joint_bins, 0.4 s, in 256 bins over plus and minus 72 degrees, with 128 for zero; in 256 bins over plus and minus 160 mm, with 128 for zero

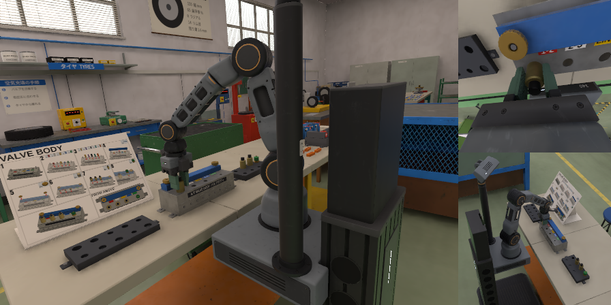R joints -22 7 124 0 49 22, 389 136 954, 1 0 -100, 2 -100 0, 29. Torso joints 464. Base. Camera -321 617 1262, 67 -70 -24, -73 -68 -7

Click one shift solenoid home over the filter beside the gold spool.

128 128 128 128 128 128 120 128 128 128 128
